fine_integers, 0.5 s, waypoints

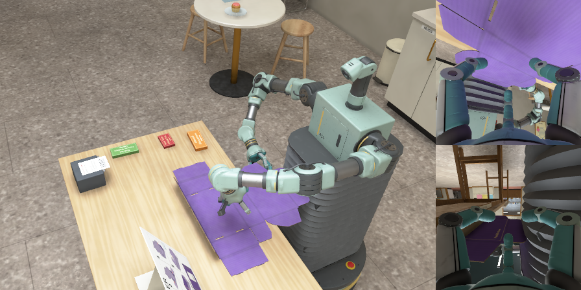R 271 -172 717, 9 95 -29, -85 22 48, 49, tips 0 -33 134, 28 17 134, -28 16 134. L 534 53 890, -46 -14 -88, 81 -46 -35, 81, tips 0 49 146, 42 -24 146, -42 -24 146. Base. Camera 1122 950 2127, -35 -66 -67, -90 44 4
27053,-17185,71670,-9673,18773,13203,4948,0,-3266,13386,2842,1672,13353,-2819,1635,13355,53360,5345,88964,-24834,-15517,7226,8098,0,4863,14632,4220,-2403,14622,-4176,-2422,14648,0,0,0

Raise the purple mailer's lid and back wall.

27054,-17183,71672,-9677,18774,13199,4981,0,-3310,13351,2869,1687,13364,-2793,1687,13370,56629,5696,87000,-20771,-22998,11427,8118,0,4826,14634,4253,-2413,14624,-4267,-2474,14611,-7,1,0
